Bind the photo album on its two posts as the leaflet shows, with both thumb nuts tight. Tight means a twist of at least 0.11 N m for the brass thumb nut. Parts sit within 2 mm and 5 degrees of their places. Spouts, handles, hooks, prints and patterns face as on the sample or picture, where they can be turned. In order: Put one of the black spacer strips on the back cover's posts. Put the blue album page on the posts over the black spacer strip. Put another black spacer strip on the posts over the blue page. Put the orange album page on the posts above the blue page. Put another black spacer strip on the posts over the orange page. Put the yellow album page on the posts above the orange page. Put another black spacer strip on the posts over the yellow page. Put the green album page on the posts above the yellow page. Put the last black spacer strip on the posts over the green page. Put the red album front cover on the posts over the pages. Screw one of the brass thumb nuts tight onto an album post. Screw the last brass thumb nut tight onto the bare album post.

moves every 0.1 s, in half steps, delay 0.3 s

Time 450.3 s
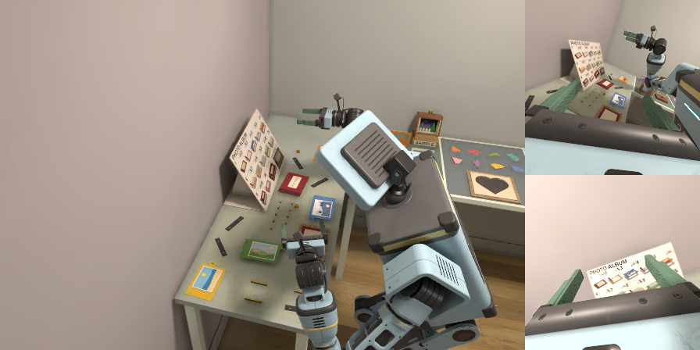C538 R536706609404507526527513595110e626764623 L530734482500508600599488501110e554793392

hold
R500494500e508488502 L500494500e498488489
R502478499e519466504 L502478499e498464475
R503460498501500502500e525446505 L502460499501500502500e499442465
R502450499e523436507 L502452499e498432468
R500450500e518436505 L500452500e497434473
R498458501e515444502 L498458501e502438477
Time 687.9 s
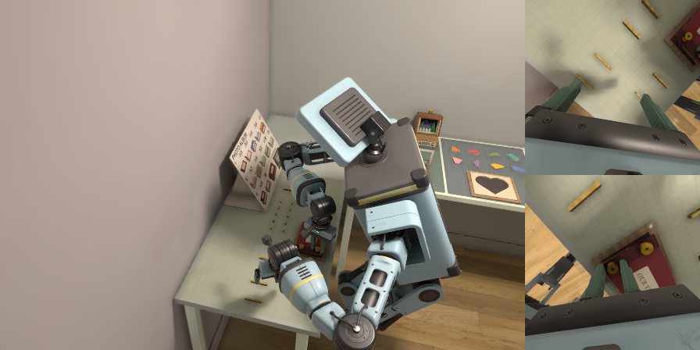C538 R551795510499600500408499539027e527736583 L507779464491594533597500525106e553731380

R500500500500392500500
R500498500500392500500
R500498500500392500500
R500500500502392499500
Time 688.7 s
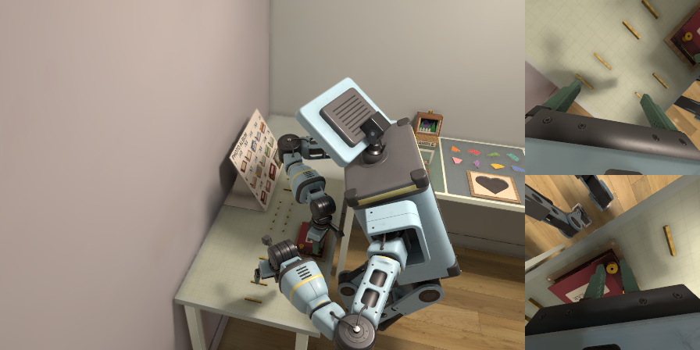C538 R551795510500600500457500410027e525728582 L507779464491594533597500525106e553731380

R500500500500392500500
R500500500500392500500
R500500500501392502500
R500500500501392502500
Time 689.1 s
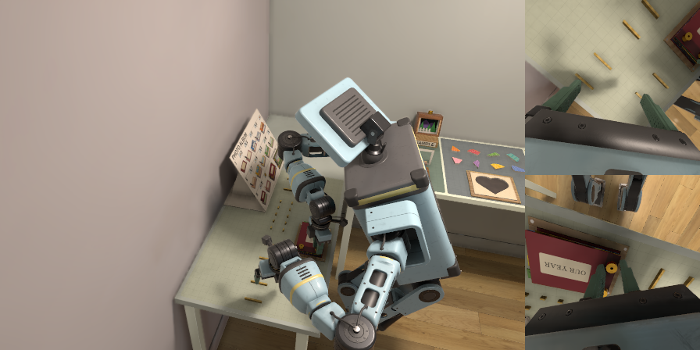C538 R551795510500600500545500411027e525723581 L507779464491594533597500525106e553731380

R500500500500392500500
R500500500500400500500
R500500500500436500500
hold
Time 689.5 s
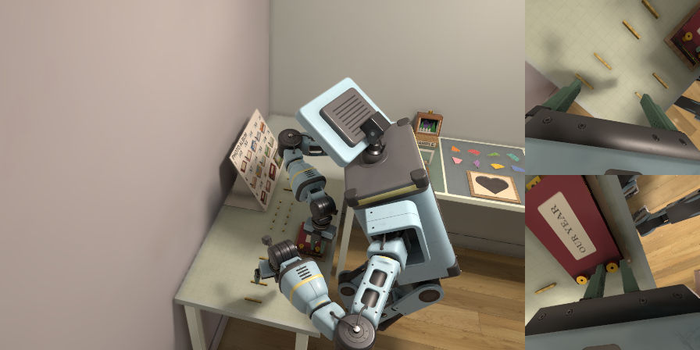C538 R551795510500600500596500471027e525720580 L507779464491594533597500525106e553731380

hold
hold
R500500500500516500485
R500502500500536500500e500498500
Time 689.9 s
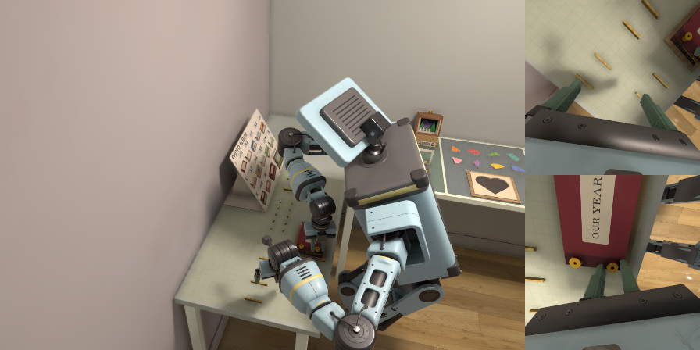C538 R551795510500600500600500510027e525720580 L507779464491594533597500525106e553731380

R498502501500566500500
R498502501500592500500
R498502501500604500500
R500502500500608500500
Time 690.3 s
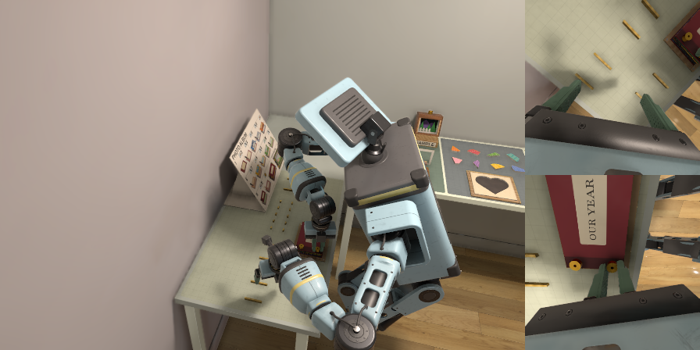C538 R551796510500600500600500490018e525720580 L507779464491594533597500525106e553731380

R500502500500608500500
R500502500500608500500
R500502500500608500500
R500502500500608500500e500514504
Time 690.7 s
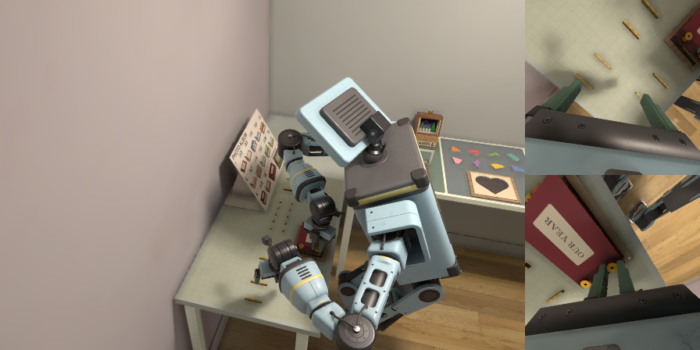C538 R551796510500600500564500423018e525723581 L507779464491594533597500525106e553731380

R500502500499608498500
R500502500499608498500
R502502499500606500500
R502502499500606500500
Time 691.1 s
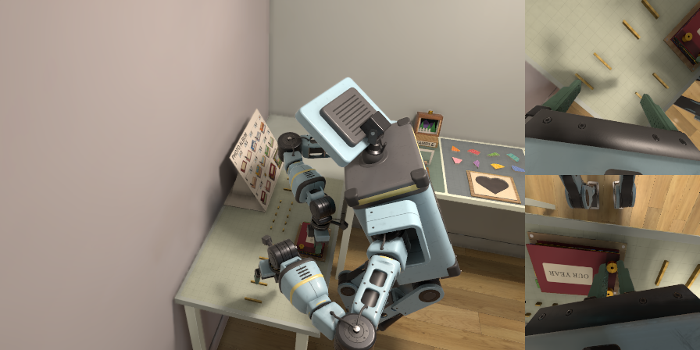C538 R551795510500600500489500401018e525727582 L507779464491594533597500525106e553731380

R500502500500608500500
R499502498498608501500e502518503
R499502498498608501500
R499502498500608500500
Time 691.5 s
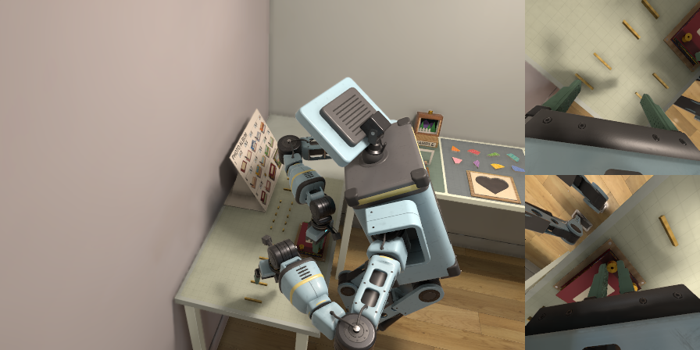C538 R551795510500600500421500439018e526732583 L507779464491594533597500525106e553731380

R499502498500606500500
R499502498498606501500
R497502499498608501500
R497502499500608500500e506522501
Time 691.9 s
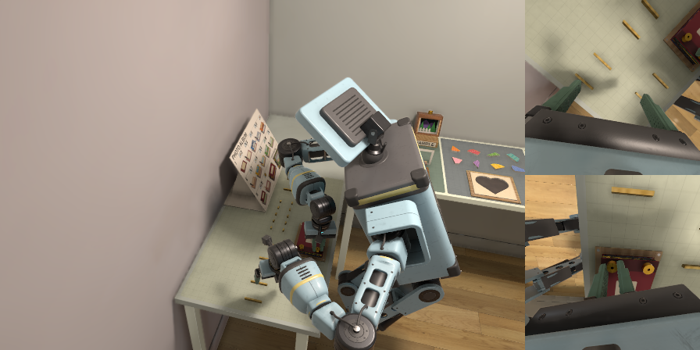C538 R551795510500600500401500515018e527736583 L507779464491594533597500525106e553731380

R497502499500608500500
R497502499500608500500
R497502499500608500500
R497502499500608500500
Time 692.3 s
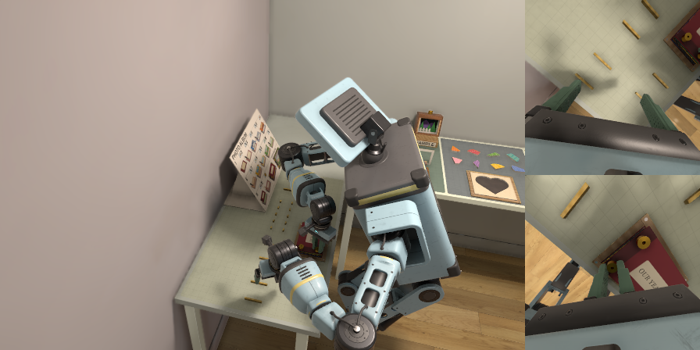C538 R551795510500600500442500582018e528741584 L507779464491594533597500525106e553731380

R496502500500608500500
R497502502500608500500
R497502502501608502500
R497502502501600502500e510524501
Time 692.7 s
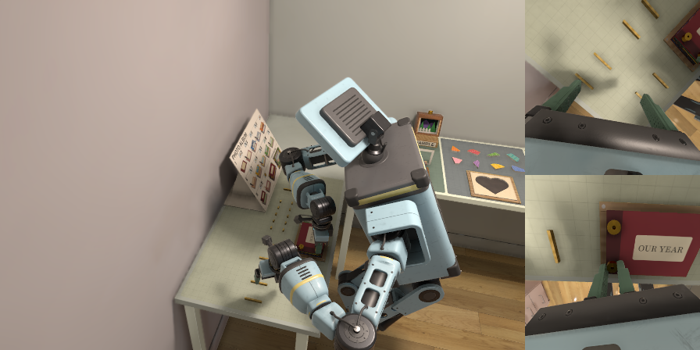C538 R551795509500600500519500598018e530748584 L507779464491594533597500525106e553731380

R497502502500562500500
R497502502500522500500
hold
hold
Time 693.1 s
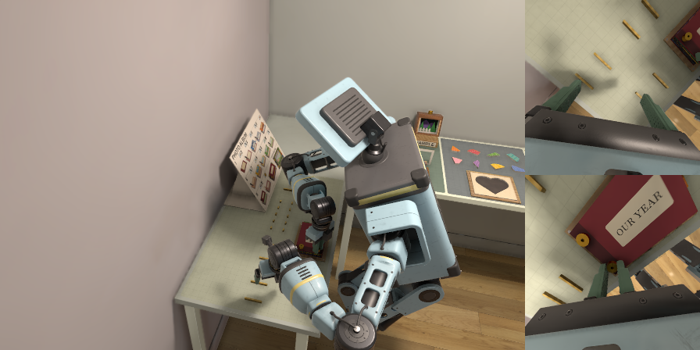C538 R551795509500600499577500564018e532753584 L507779464491594533597500525106e553730380

R500500500500500500500
hold
hold
hold
R498500501501484502510
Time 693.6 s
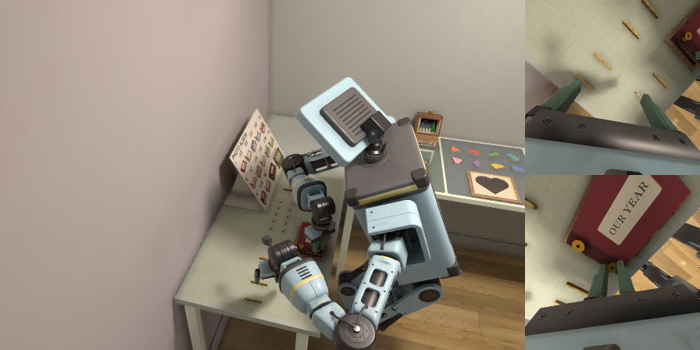C538 R551795509500600499583500556018e532753584 L507779464491594533597500525106e553730380

R497502502501464502509
R498500501500434500500
R500500500500406500500
R500500500500394500500
R500500500500392500500
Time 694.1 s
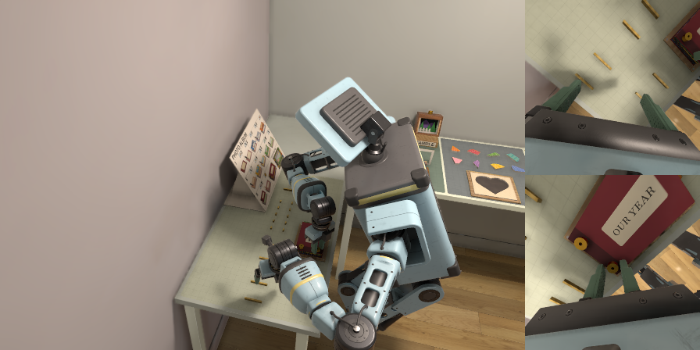C538 R551796509500600500571501570027e531751584 L507779464491594533597500525106e553730380

R500500500500392500500
R500498500500392500500e490466499
R500498500500392500500
R500500500500392500500
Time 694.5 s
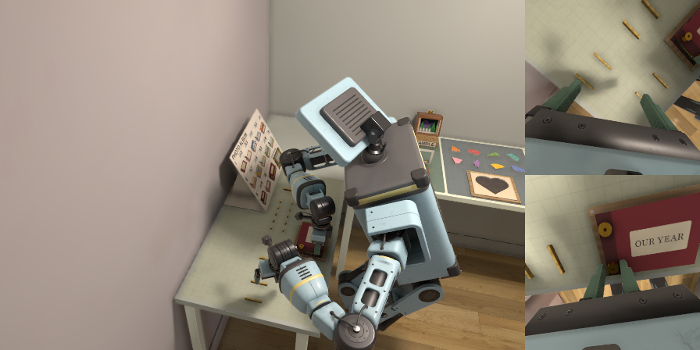C538 R551796510500600500500500600027e529745584 L507779464491594533597500525106e553730380

R500500500500392500500
R500500500500390500500
R500500500500392500500
R500500500500392500500e495472496
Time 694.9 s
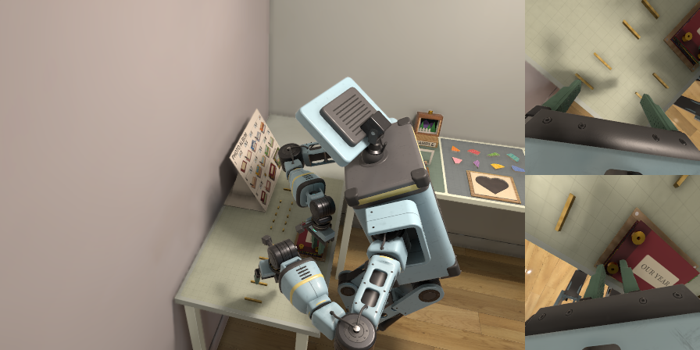C538 R551796510500600500428500569027e527738584 L507779464491594533597500525106e553730380

R500500500500392500500
R500500500500392500500
R500500500500392500500
R500498500500392500500
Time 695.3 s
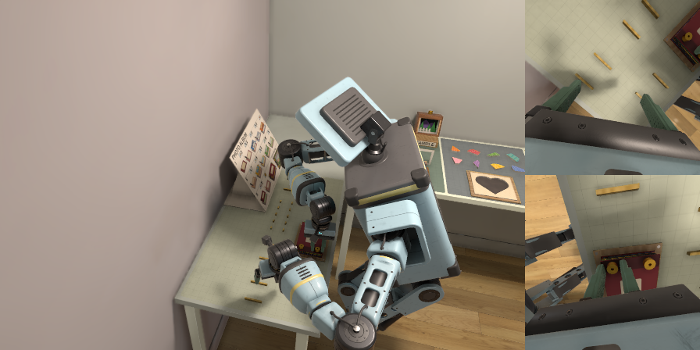C538 R551796510500600500400500505027e527734583 L507779464491594533597500525106e553730380

R500498500500392500500
R500500500500392500500
R500500500500392500500e498476494
R499500498500392500500
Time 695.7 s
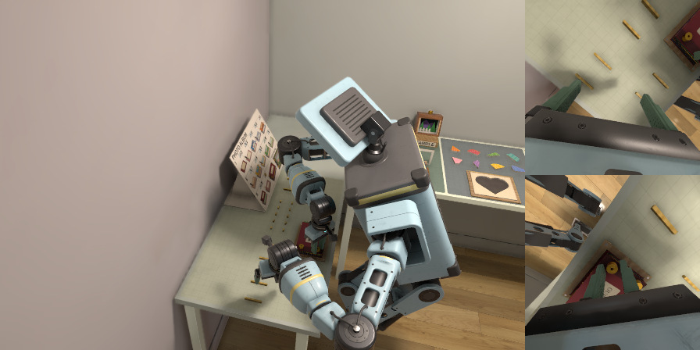C538 R551796510500600500428500431027e526730583 L507779464491594533597500525106e553730380

R500500500500392500500
R500500500500392500500
R500500500500392500500
R500500500500392500500
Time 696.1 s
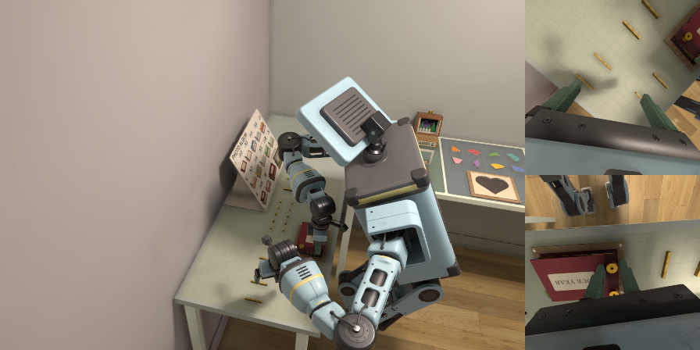C538 R551796510500600500511500401027e525724581 L507779464491594533597500525106e553730380

R500500500501392502500
R500500500501392502500e498478494
R500500500500392500500
R500500500500398500500
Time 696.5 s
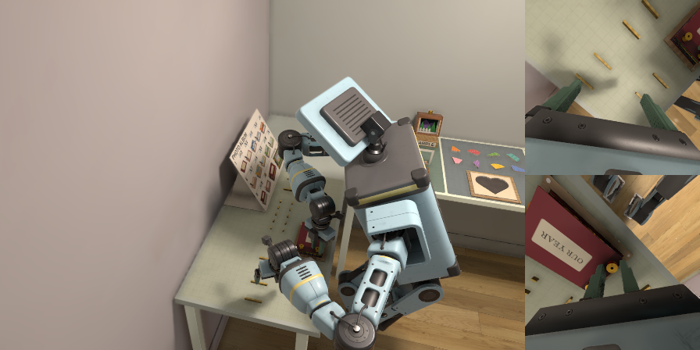C538 R551796510500600500580500440027e525722581 L507779464491594533597500525106e553730380

R500500500500436500500
hold
hold
hold
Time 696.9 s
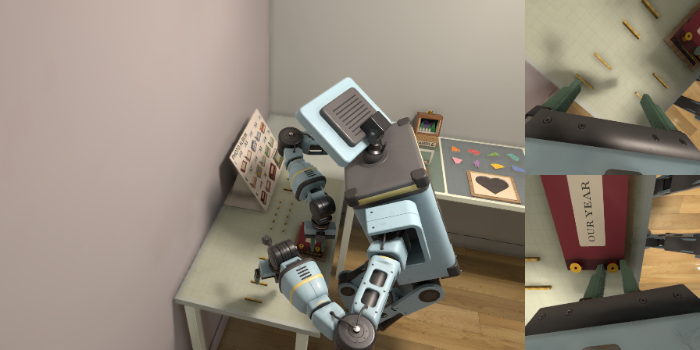C538 R551796510500600500600500505027e525719580 L507779464491594533597500525106e553731380

R500500500500516500485
R500502500500536500500
R500502500500566500500
R499502498500592500500
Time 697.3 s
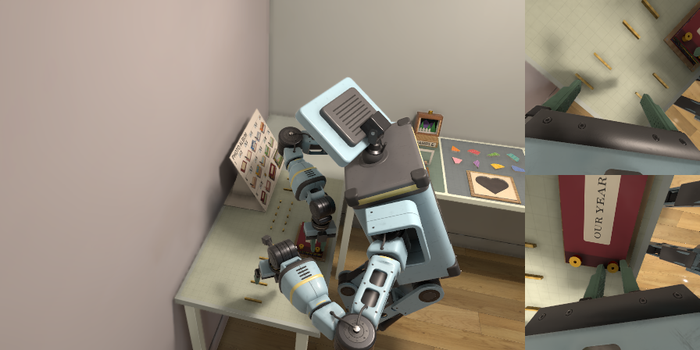C538 R551796510500600500599500513027e525719580 L507779464491594533597500525106e553731380

R500502500500606500500
R500502500500608500500e499508506
R500502500500608500500
R500502500500608500500
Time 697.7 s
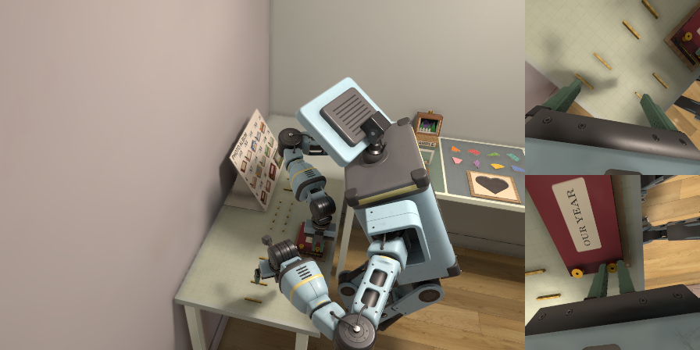C538 R551796510500600500591500459018e525722580 L507779464491594533597500525106e553731380

R500502500500608500500
R500502500499606498500
R500502500499606498500
R500502500500608500500
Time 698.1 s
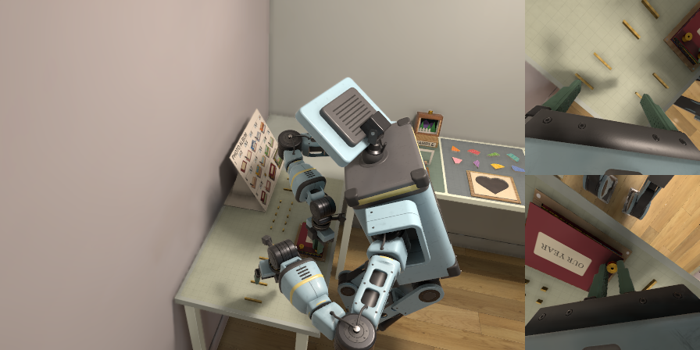C538 R551796510500600500533500406018e525724581 L507779464491594533597500525106e553731380

R500502500500608500500
R500502500500608500500
R500502500500608500500
R500502500500606500500
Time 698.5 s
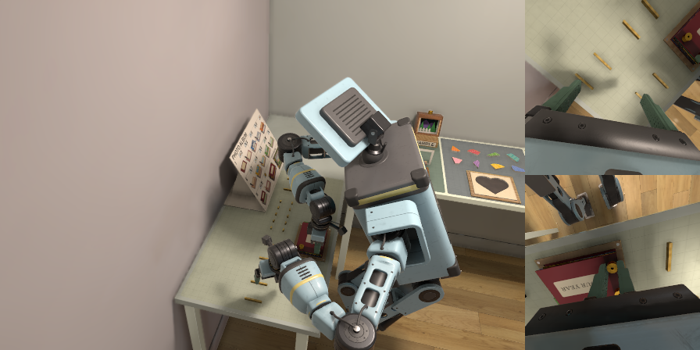C538 R551796510500600500464500407018e526728582 L507779464491594533597500525106e553731380

R500502500500606500500e503516505
R499502498498608501500
R499502498498608501500
R499502498500606500500
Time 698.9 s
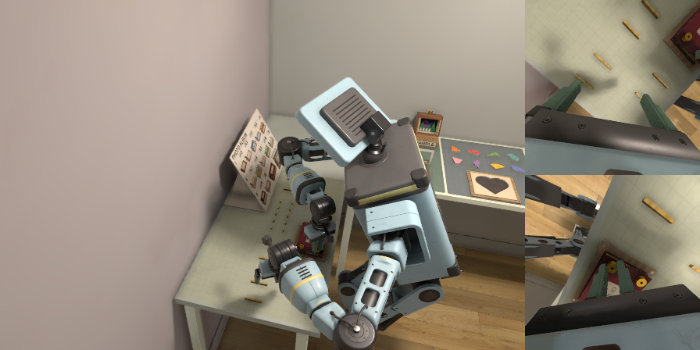C538 R551796510500600500405500470018e526733583 L507779464491594533597500525106e553730380

R500502500500608500500
R498502501498608501500
R498502501500608500500
R498502501500606500500e506524501
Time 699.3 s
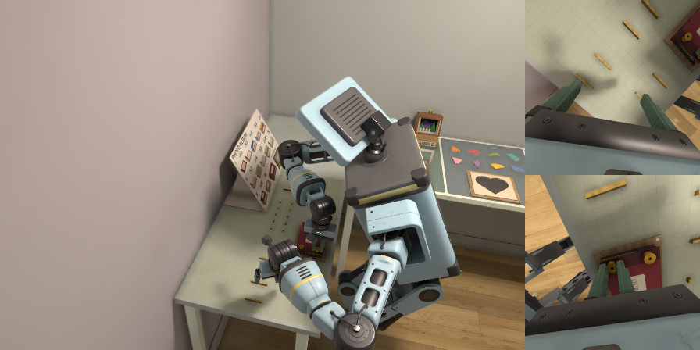C538 R551796510500600500412500548018e527738584 L507779464491594533597500525106e553730380

R498502501500608500500
R498502501500608500500
R498502501500606500500
R498502501500606500500
